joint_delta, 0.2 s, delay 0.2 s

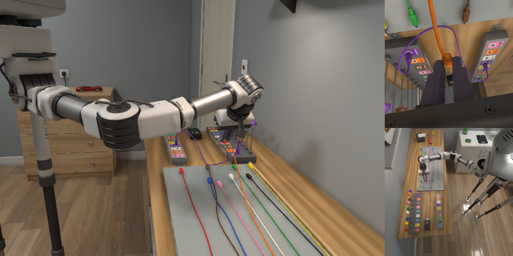R joints 30 83 -77 77 -66 88 110, 776 202 145, -28 52 -81, -87 -48 -1, 11. Torso joints 641. Base. Camera 837 -734 442, -18 95 -28, 98 19 3

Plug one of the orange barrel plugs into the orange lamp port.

R340614436434394574353489 B500500500
